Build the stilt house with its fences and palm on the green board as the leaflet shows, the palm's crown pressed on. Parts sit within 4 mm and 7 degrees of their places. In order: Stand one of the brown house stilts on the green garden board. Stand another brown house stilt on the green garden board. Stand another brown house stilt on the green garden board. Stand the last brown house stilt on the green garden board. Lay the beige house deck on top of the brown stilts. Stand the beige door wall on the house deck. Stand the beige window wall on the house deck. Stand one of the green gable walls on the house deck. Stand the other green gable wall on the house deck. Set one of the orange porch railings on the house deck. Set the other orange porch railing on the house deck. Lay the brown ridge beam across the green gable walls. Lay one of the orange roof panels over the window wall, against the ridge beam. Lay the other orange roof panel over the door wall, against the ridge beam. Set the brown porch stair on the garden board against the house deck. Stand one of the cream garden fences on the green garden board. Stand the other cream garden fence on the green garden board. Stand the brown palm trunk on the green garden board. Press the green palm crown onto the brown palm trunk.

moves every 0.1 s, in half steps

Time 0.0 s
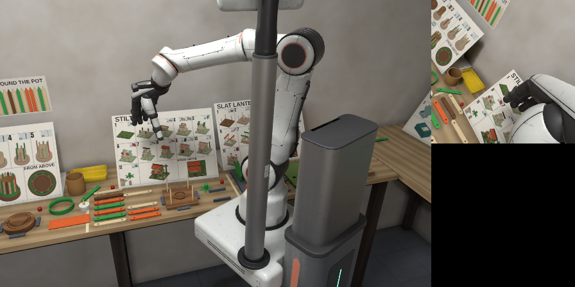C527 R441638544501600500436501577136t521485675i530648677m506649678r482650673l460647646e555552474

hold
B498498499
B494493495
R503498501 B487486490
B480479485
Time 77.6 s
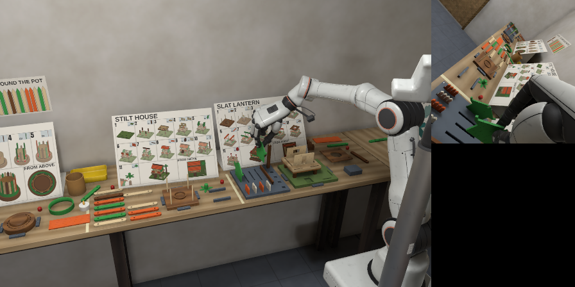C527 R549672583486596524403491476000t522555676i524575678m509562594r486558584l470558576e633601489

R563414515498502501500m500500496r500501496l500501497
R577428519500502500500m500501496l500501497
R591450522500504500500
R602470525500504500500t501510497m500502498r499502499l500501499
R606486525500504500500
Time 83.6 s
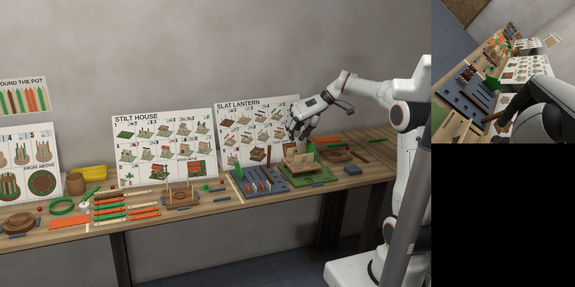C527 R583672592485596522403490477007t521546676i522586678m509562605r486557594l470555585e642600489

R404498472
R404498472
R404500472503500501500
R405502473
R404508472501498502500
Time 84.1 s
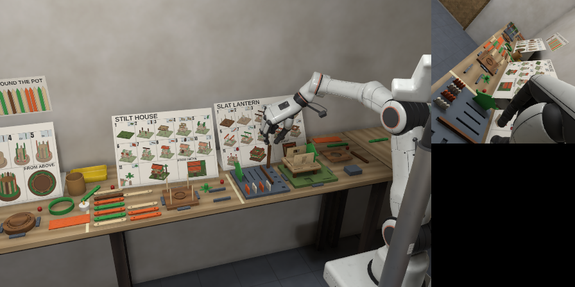C527 R556672585487597522403492476007t521546676i522586678m509562605r486557594l470555585e635601489

R409520473
R412536474
R418548477
R424558479
R431562479501498502500
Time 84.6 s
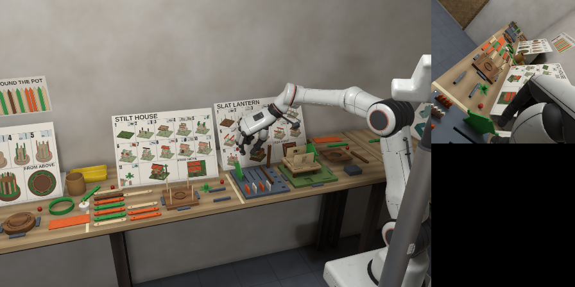C527 R532683579487597522403492475007t521546676i522586678m509562605r486557594l470555585e627604492

R452558484
R474546491
R494524497502500503500
hold
hold
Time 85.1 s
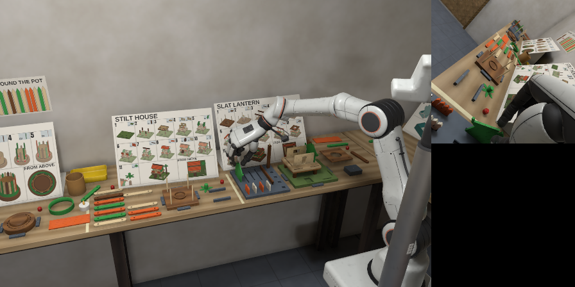C527 R525693576486597522404492475007t521546676i522586678m509562605r486557594l470555585e623606494

R502498499
R500500500t500502500i500497500
R502510499t500504500i501494500
R503518501
R503514498t500504501i501494500
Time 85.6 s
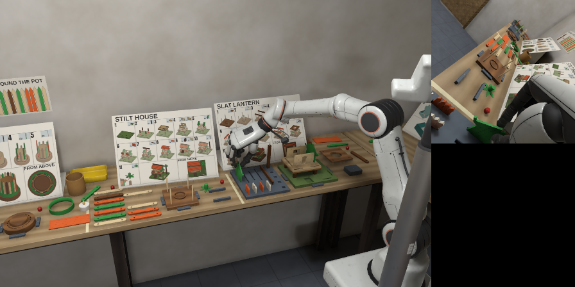C527 R525696577486597522404492475001t521549676i523582678m509562605r486557594l470555585e622606495

R503502498t500503500i501494500
Rt500504500i501494500
Rt500505500i500495500
hold
R502498499t500502499i500495498r500500499
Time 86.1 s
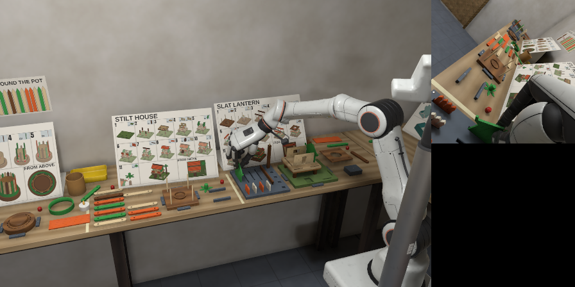C527 R525696576486596522404492475000t521554677i523576679m509562605r486557594l470555585e622606495

Rt501506497i502491496m500500497r500500497l500501497
Rt501510496i502488495m500499495r500500496l501500496
R503492498t501511496i502489496r500500496l501501496
R508472498m500500495r500500496l501501496
R514448497m500500495r500500496l501501496
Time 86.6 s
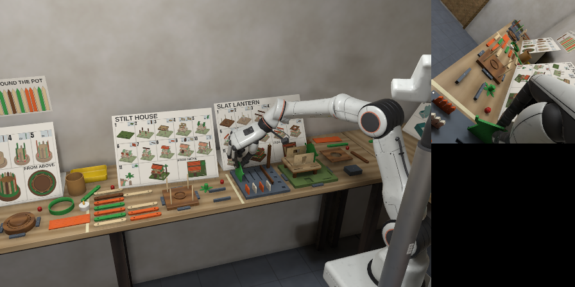C527 R525694576486596522404492475000t522554676i524574678m509561600r486557589l470556580e623606494

R538434490r500501496
R564430482501502502500t501510497m500500496r500501496l500501497
R582436486m500500496r500501496l500501497
R590448493502502499500
R595470506m500501496r499501497l500501497
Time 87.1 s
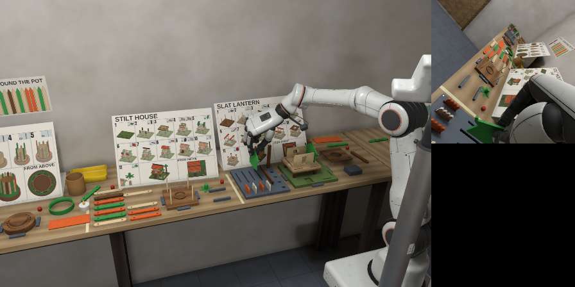C527 R542677574485596524403491476000t521554676i524574678m509562593r486558583l470558575e634599483

R602484514500502500500
R602496523500504500500m500501497r499502498l500501498
R599502529
R593508542501502497500
R582512552502502499500m500501499r500502499
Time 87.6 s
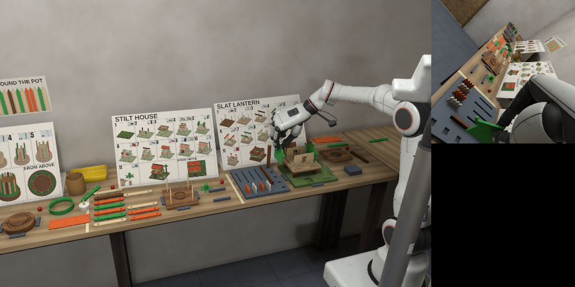C527 R568676581484595526403490478000t521554676i524574678m509563589r486560580l469559572e641598480

R558518545
R536522530
R518516515
R507506505
R504500500
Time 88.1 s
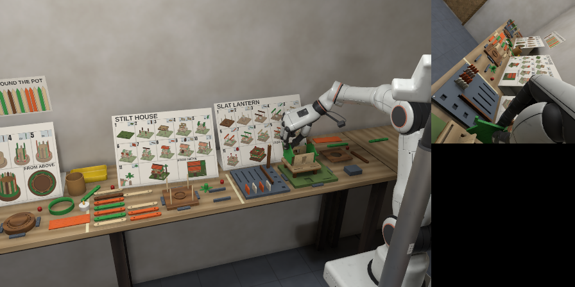C527 R577680588484595526403490478000t521554676i524574678m509564589r486561580l469559572e641599485

hold
R502498499500502500500
hold
hold
R508502502500498500500
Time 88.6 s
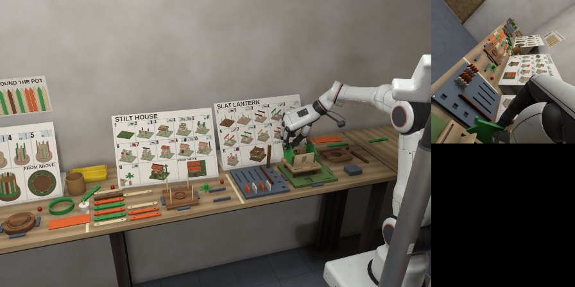C527 R577680588485595527403490479000t521554676i524574678m509564589r486561580l469559572e641599485

R514506504500496500500
R511506503
R504504500
R501506497
R501506497
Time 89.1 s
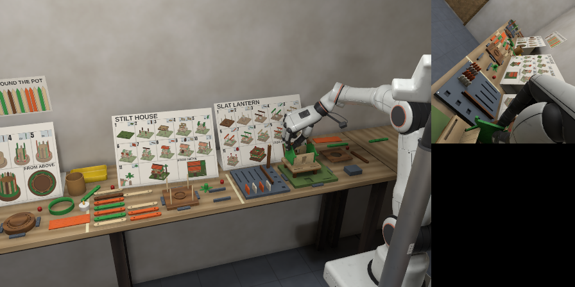C527 R579682589484595526403490477000t521554676i524574678m509564589r486561580l469559572e641600486

R501504497
R503502496
R500506500497500499500
R500510504492500498500
R500508504
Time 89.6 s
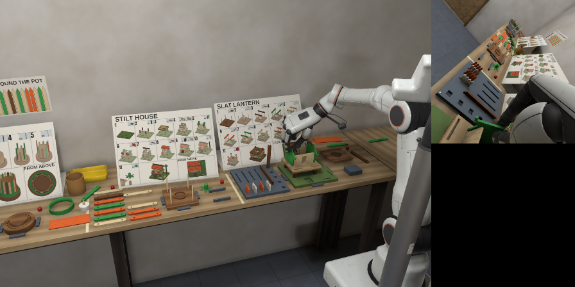C527 R579684589485596523403490478000t521554676i524574678m509564589r486561580l469559572e641600488

hold
R501498497
hold
Rt501508498i501492498
Rt500503499i500497499
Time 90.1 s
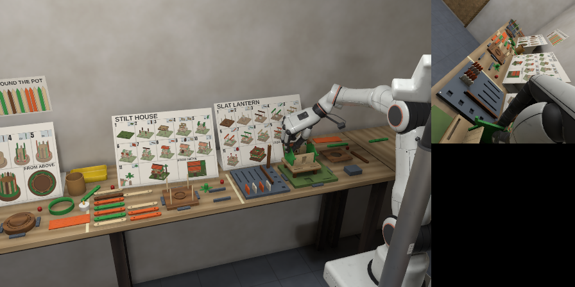C527 R579685589485596523403490478000t521554676i524574678m509564589r486561580l469559572e641601489

Rt500499500i500501500
Rt500499500
Rt500498500i500502500
Ri500502500
Rt500494500i499508500m500499503r500499502l500499502
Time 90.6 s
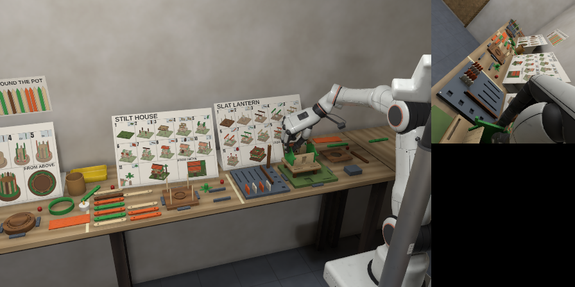C527 R579685589485596523403490478000t521551676i523576678m509564589r486561580l469559572e640601489

Rt500489500i498514500r500500505
Rt500484500i498518500m500498510r500497508l501497507
Rt501482500i499519500m500499506r500498504l501498505
Rt500484500i499516500m500497507r500496506l501497505
Rt500492500m500498505r500497505l501498504
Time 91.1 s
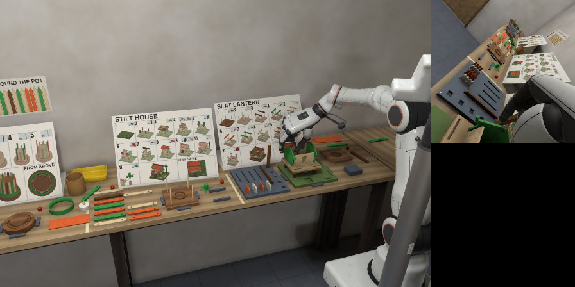C527 R579685589485596523403490478030t521530676i522601678m509561598r486558587l469555579e641601489

Ri500505500m499501507r500499506
Rr500500503l501500502
Rr500501502l500501502
hold
Rm500500501l500501502
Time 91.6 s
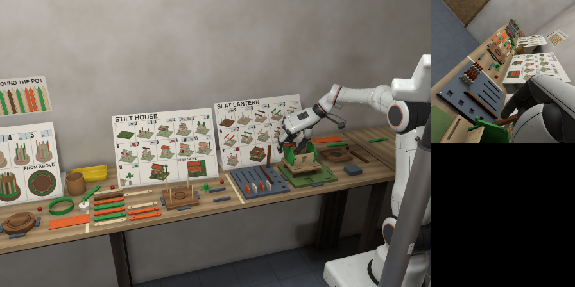C527 R579685589485596523403490478036t521527676i522606678m509562605r486557593l470555583e641601489

hold
R501492497
R497472495500504500500
R493450488497510499500
R480446472496520497500
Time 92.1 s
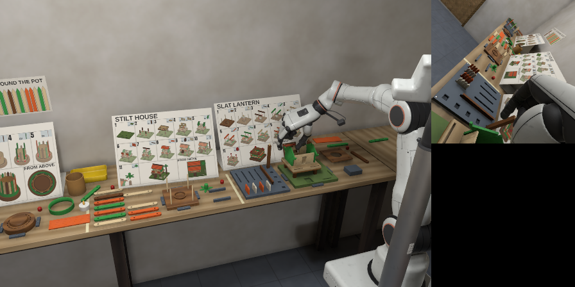C527 R578679588486597522402490481036t521527676i522606678m509562605r486557594l470555585e641600486

R468454460494530497500
R464456452492536498500
R464456452495538498500
R465456453495536498500
R465458453493536499500
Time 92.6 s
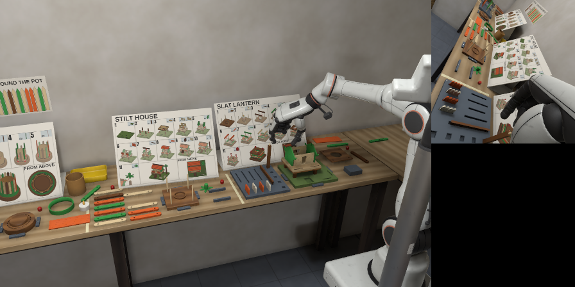C527 R569668577496598519401494514036t521527676i522606678m509562605r486557594l470555585e643596470

R464460456491536500500
R464466456492536502500
R463478459494536501500
R462490462492536502500
R461508467492538502500
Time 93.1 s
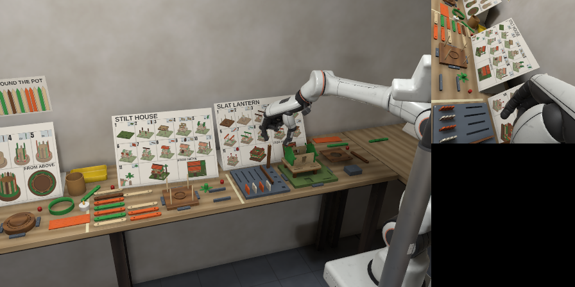C527 R559661565502599512412496548036t521527676i522606678m509562605r486557594l470555585e647596461

R460526470493536504500
R459546472493536504500
R461560476493536504500
R459572480493536504500
R459576480494536506500
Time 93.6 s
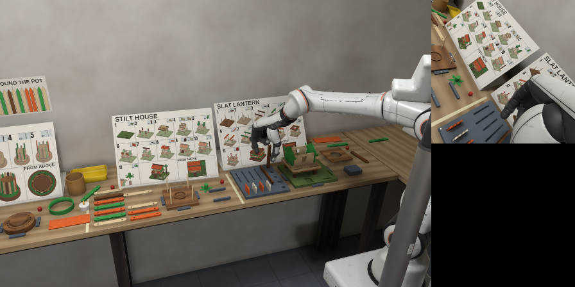C527 R547674558502600504434499575036t521527676i522606678m509562605r486557594l470555585e645596463

R459576480494536506500
R459576480494538506500
R460576479495538507500
R460574479495534507500
R471564484497526506500
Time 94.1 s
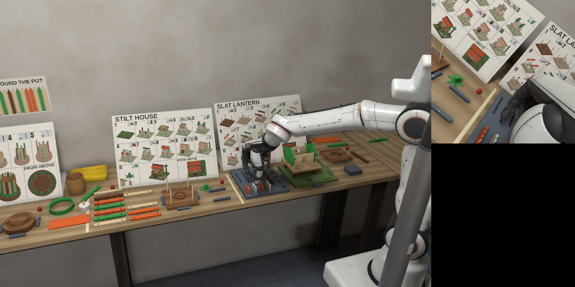C527 R536695552498600499463500593036t521527676i522606678m509562605r486557594l470555585e635597469

R483554491497516504500
R495528496499508503500
R501508497
hold
hold
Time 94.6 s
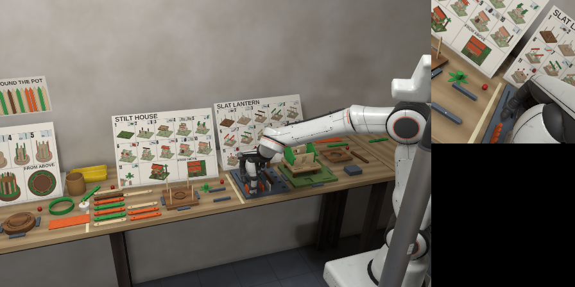C527 R533703551496600498471501596036t521527676i522606678m509562605r486557594l470555585e631598471

hold
hold
R503498501
R504498503
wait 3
R502508499t500505500i499495500
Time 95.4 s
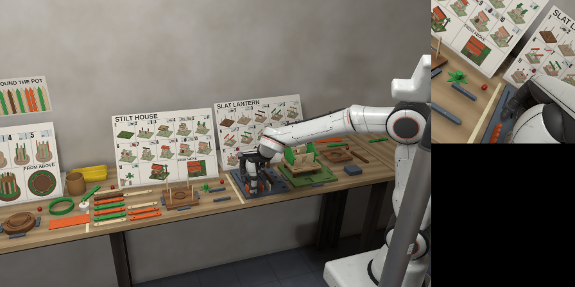C527 R533703551496600498471500596036t521527676i522606678m509562605r486557594l470555585e631598471

R502518499
R502516499t500505500i500494500
Rt500504500i500494500
Ri500494500
Rt500503500i500494500
